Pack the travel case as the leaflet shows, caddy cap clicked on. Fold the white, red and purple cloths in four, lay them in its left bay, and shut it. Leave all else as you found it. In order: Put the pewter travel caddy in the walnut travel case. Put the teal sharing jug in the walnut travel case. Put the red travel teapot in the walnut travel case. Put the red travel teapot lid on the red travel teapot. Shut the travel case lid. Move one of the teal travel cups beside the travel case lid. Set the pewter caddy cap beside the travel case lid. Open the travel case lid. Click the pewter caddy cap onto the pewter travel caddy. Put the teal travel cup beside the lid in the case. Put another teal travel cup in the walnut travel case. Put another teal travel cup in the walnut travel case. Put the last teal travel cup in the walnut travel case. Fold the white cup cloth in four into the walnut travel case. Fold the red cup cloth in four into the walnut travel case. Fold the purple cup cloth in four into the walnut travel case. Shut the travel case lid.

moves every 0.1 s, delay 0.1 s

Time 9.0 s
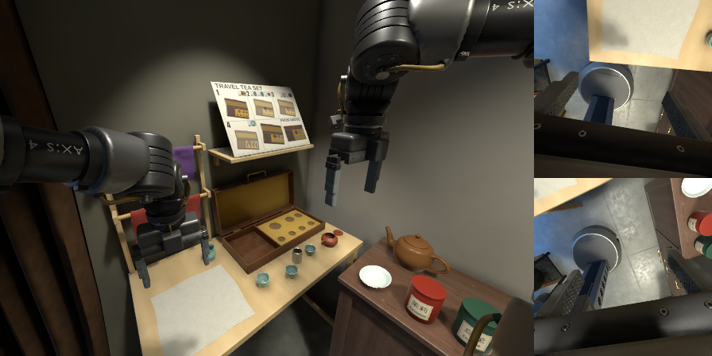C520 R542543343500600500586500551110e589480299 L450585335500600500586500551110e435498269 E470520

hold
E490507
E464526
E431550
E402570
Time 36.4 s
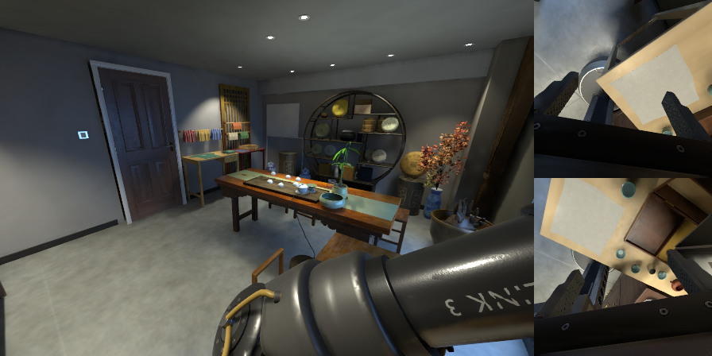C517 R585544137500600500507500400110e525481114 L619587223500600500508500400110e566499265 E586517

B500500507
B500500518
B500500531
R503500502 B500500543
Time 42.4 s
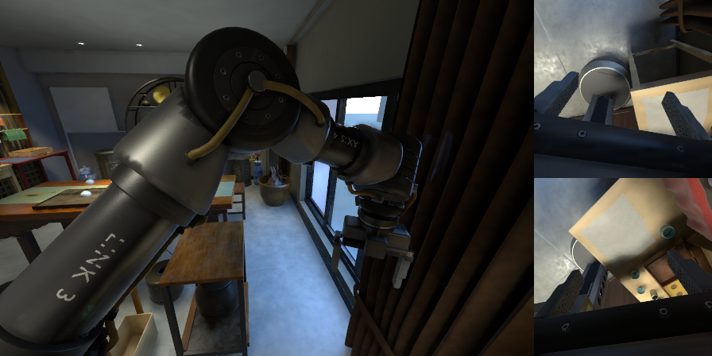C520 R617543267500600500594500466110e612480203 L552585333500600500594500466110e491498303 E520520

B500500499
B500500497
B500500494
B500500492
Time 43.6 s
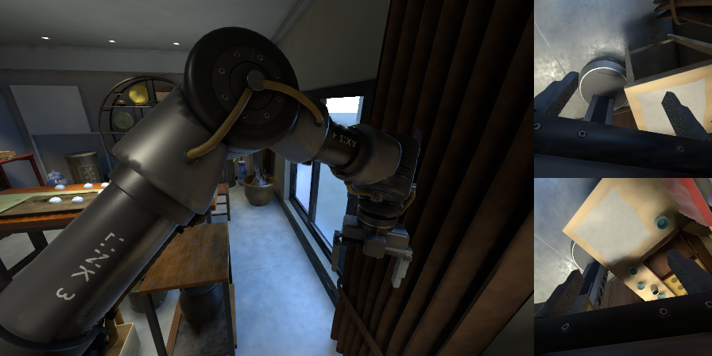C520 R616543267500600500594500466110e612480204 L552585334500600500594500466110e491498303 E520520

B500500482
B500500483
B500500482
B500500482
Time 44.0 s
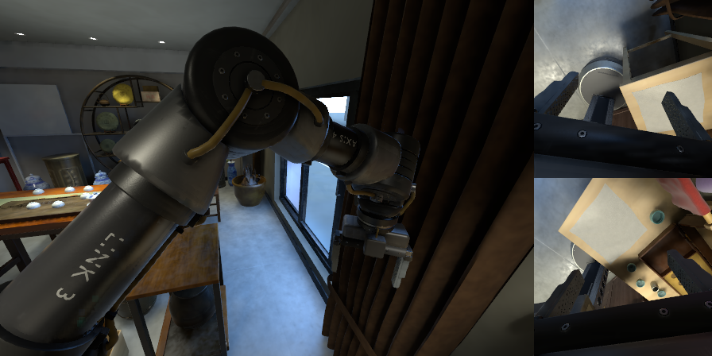C520 R616543267500600500594500466110e612480203 L552585334500600500594500466110e491498303 E520520

B500500482
L499500500 B500500483
B500500484
B500500484
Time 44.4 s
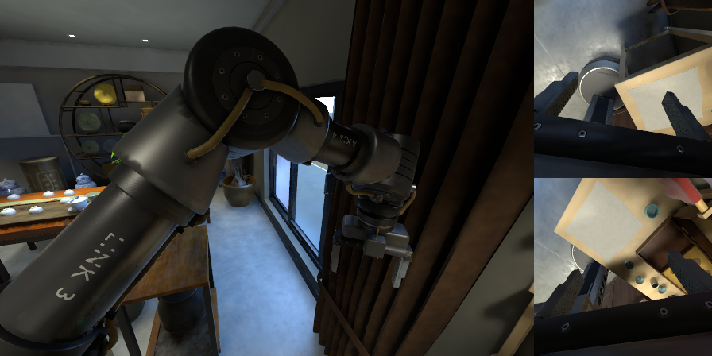C520 R616543267500600500594500466110e612480203 L552585334500600500594500466110e491498303 E520520

L500500500 B500500484
B500500485
B500500487
B500500488
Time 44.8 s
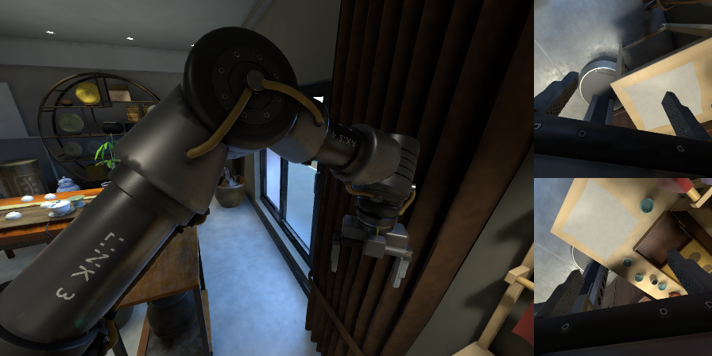C520 R616543267500600500594500466110e612480203 L552585334500600500594500466110e491498303 E520520

B500500490
B500500491
B500500492
B500500494
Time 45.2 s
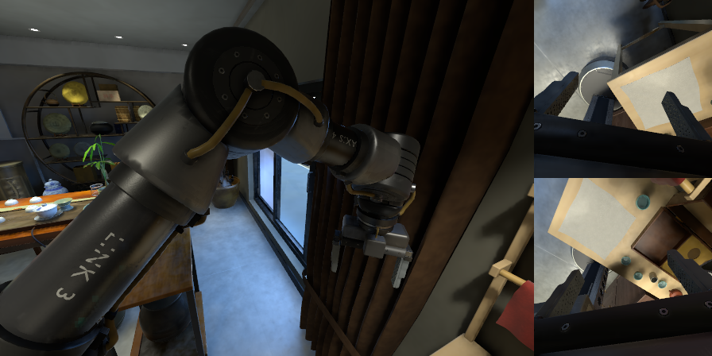C520 R616543267500600500594500466110e612480203 L552586334500600500594500466110e491498303 E520520

B500500496
hold
hold
B500500499
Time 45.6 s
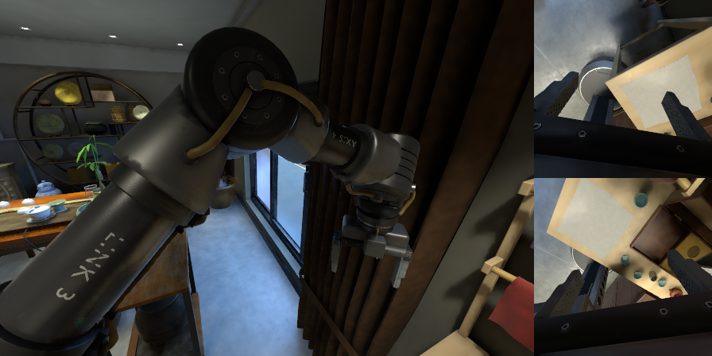C520 R616543267500600500594500466110e612480203 L552586334500600500594500466110e491498303 E520520

hold
B500500499
B500500498
B500500497
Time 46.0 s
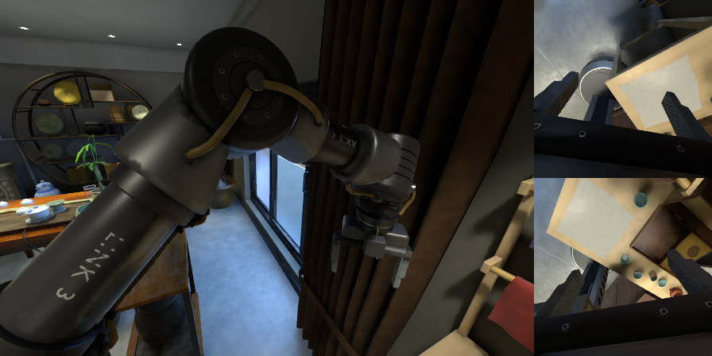C520 R616543267500600500594500466110e612480203 L552586334500600500594500466110e491498303 E520520

B500500496
B500500496
B500500495
B500500495
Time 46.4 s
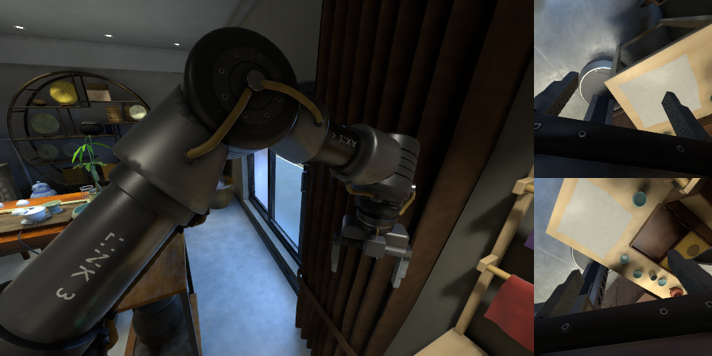C520 R616543267500600500594500466110e612480203 L552586334500600500594500466110e491498303 E520520

B500500494
B500500494
B500500493
B500500493
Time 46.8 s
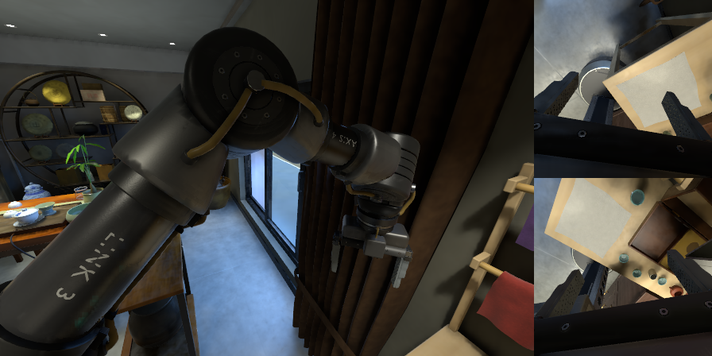C520 R616543267500600500594500466110e612480203 L552586334500600500594500466110e491498303 E520520

B500500493
B500500493
B500500492
B500500492
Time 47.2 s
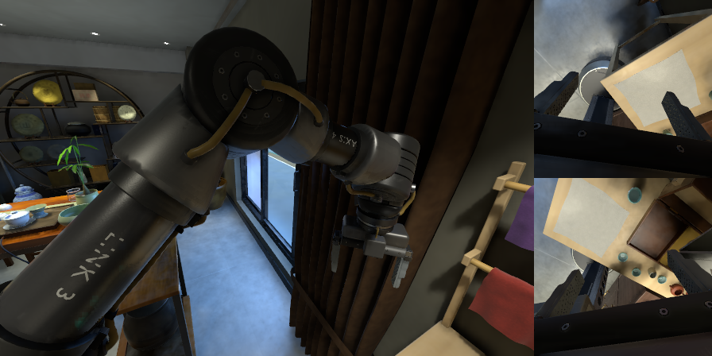C520 R616543267500600500594500466110e612480203 L552586334500600500594500466110e491498303 E520520

B500500492
B500500491
B500500491
B500500491
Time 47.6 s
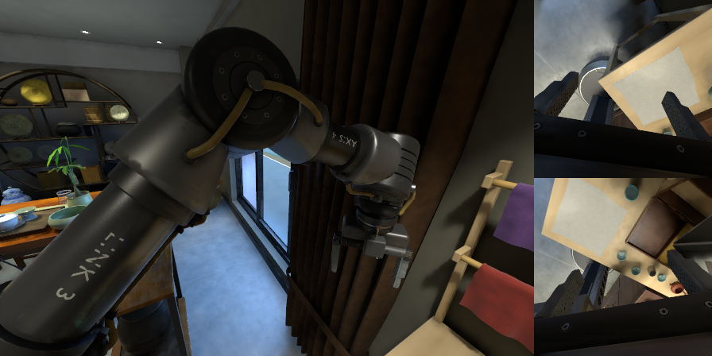C520 R616543267500600500594500466110e612480203 L552586334500600500594500466110e491498303 E520520

B500500491
R501500500 B500500490
B500500491
B500500491
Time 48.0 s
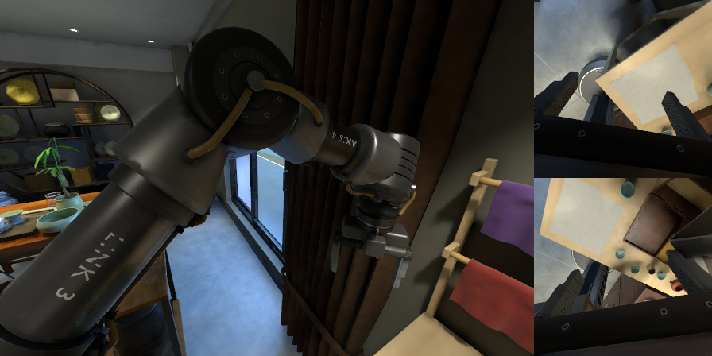C520 R616543267500600500594500466110e612480203 L552586334500600500594500466110e491498303 E520520

B500500491
B500500491
B500500491
B500500492
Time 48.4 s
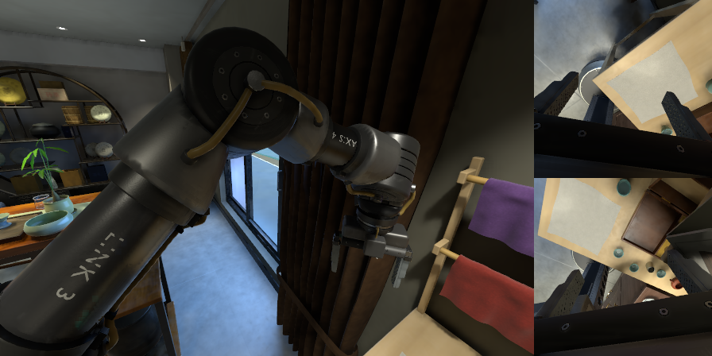C520 R616543267500600500594500466110e612480203 L552586334500600500594500466110e491498303 E520520

B500500492
B500500492
B500500492
B500500493
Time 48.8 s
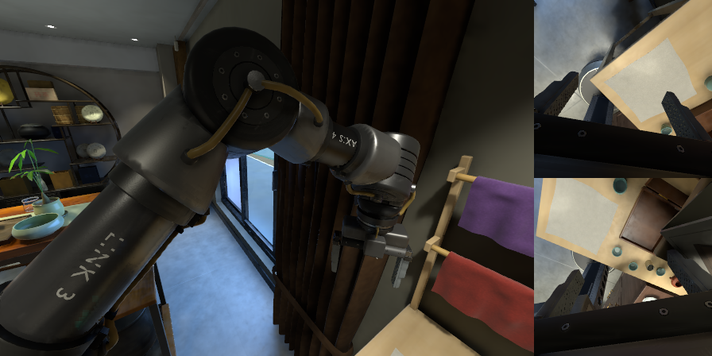C520 R616543267500600500594500466110e612480203 L552586334500600500594500466110e491498303 E520520

B500500493
B500500493
B500500494
B500500495
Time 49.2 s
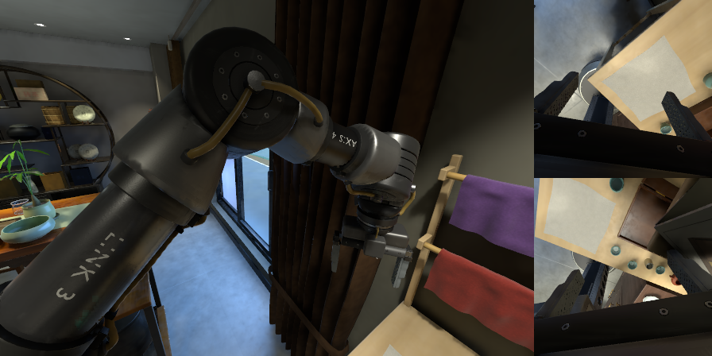C520 R616543267500600500594500466110e612480204 L552586334500600500594500466110e491498303 E520520

B500500495
B500500496
B500500496
B500500497
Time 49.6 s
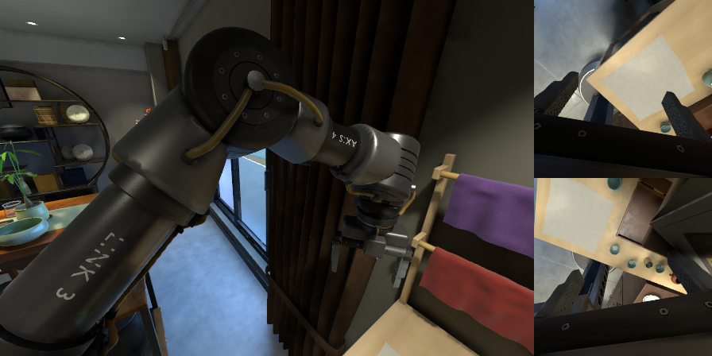C520 R616543267500600500594500466110e612480203 L552586334500600500594500466110e491498303 E520520

B500500497
hold
B500500498
hold
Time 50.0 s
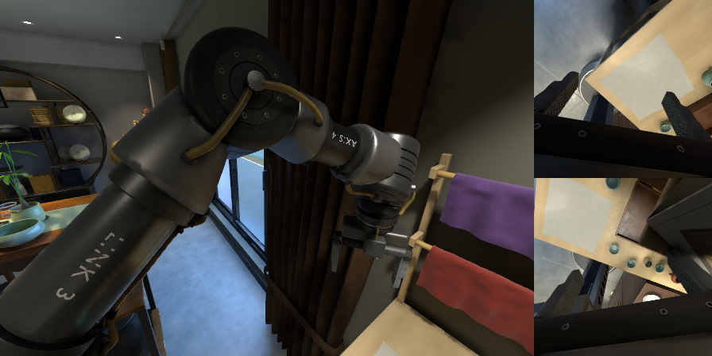C520 R616543267500600500594500466110e612480204 L552586334500600500594500466110e491498303 E520520

B500500498
B500500492
B500500479
L501500499 B500500465
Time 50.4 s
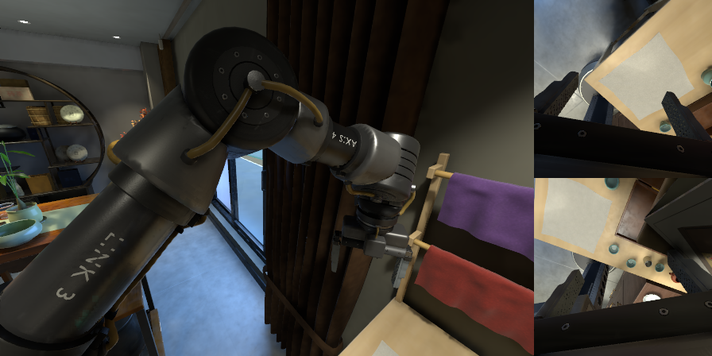C520 R616543267500600500594500466110e613480203 L552586334500600500594500466110e491498303 E520520

R501500497 B500500452
B500500442
R501500498 B500500433
L501499499 B500500428
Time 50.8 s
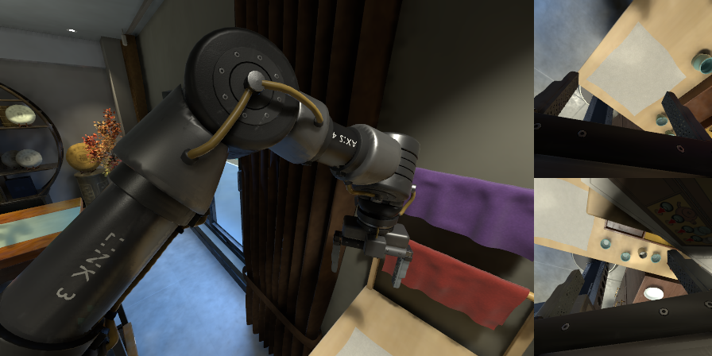C520 R616543267500600500594500466110e612480203 L552586333500600500594500466110e491498303 E520520

B500500425
B500500424
B500500426
B500500430
